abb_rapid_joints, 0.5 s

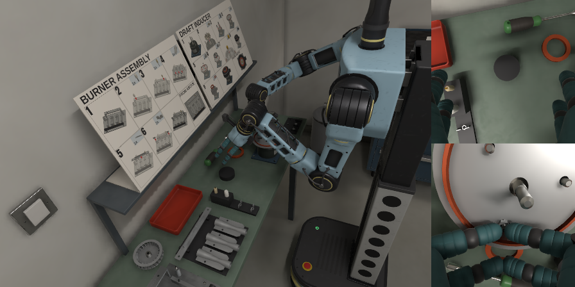R joints 57 21 -78 95 56 -89 -40, 438 -20 86, 7 3 -100, -36 93 0, 1, tips 19 -9 109, 19 9 109, -19 6 108, -19 -6 108. L joints 1 -6 -3 134 0 -107 78, 447 186 185, 48 -12 -87, -25 -97 0, 112, tips 19 66 131, 19 -66 131, -19 -66 131, -19 66 132. Torso joints 782. Base. Camera 49 920 876, 42 -66 -62, -89 -44 -13
T_ROB_R: MoveAbsJ [57.5,20.5,-78.3,95.2,56.2,-89.0,-40.3], vmax, fine, tool0;
T_ROB_R: g_MoveTo 1.5;
T_ROB_R: Set_thumb [18.6,-8.5,109.3];
T_ROB_R: Set_index [18.6,9.2,109.3];
T_ROB_R: Set_middle [-18.6,5.8,108.4];
T_ROB_R: Set_ring [-18.6,-6.4,108.0];
T_ROB_L: MoveAbsJ [1.5,-6.2,-3.1,134.2,0.2,-106.6,77.5], vmax, fine, tool0;
T_ROB_L: g_MoveTo 111.7;
T_ROB_L: Set_thumb [18.5,66.4,131.4];
T_ROB_L: Set_index [18.6,-66.0,131.2];
T_ROB_L: Set_middle [-18.6,-65.8,131.1];
T_ROB_L: Set_ring [-18.6,65.9,131.5];
Set_torso [781.9];
Set_base [0.0,0.0,0.0];

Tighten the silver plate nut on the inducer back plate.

T_ROB_R: MoveAbsJ [48.9,19.0,-68.9,96.1,47.6,-100.0,29.0], vmax, fine, tool0;
T_ROB_R: g_MoveTo 0.0;
T_ROB_R: Set_thumb [18.6,-2.0,104.8];
T_ROB_R: Set_index [18.6,-0.4,102.9];
T_ROB_R: Set_middle [-18.6,-1.6,103.0];
T_ROB_R: Set_ring [-18.6,0.3,103.2];
T_ROB_L: MoveAbsJ [1.5,-6.2,-3.1,134.3,0.2,-106.6,77.5], vmax, fine, tool0;
T_ROB_L: Set_thumb [18.5,66.0,131.2];
T_ROB_L: Set_index [18.6,-66.4,131.0];
T_ROB_L: Set_middle [-18.6,-65.8,131.2];
T_ROB_L: Set_ring [-18.6,65.6,131.4];
